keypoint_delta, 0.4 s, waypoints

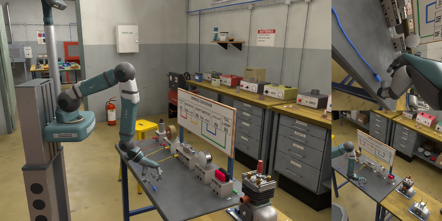R -61 704 1192, 16 86 -48, 94 0 33, 18, tips 17 24 106, 17 70 107, 6 44 74. Base. Camera 1521, 0 27 96, 100 0 0

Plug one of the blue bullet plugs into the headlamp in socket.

R504533495512500505487500496t500507498i501493498m500499499 B500500500
